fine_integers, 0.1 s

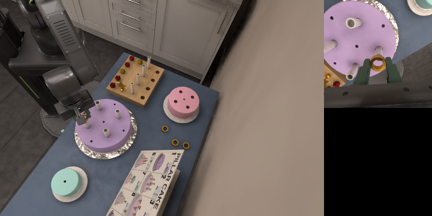R 234 -423 184, 1 0 -100, -87 -50 -1, 29. Base. Camera 427 -753 869, 14 46 -88, 99 -9 11
23430,-42315,18386,-27154,15651,-57,2946,0,0,0

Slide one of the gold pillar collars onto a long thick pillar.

23061,-42247,16887,-27193,15657,-1,2078,10,20,0
